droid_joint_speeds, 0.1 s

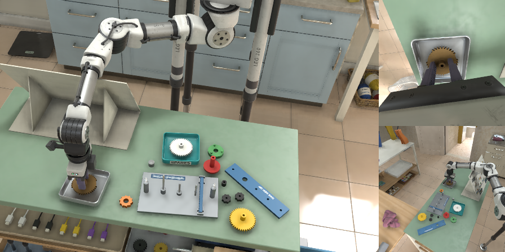R joints 63 98 -106 73 102 -78 -92, 787 -295 897, 0 -1 -100, -99 -16 0, 30. Torso joints 674. Base. Camera 1534 136 2008, -69 -11 -72, -21 98 6

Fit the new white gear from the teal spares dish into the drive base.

[0.02, 0.18, 0.06, 0.02, 0.14, -0.11, -0.02, 0.73, 0.010, 0.000, 0.000, 0.00]
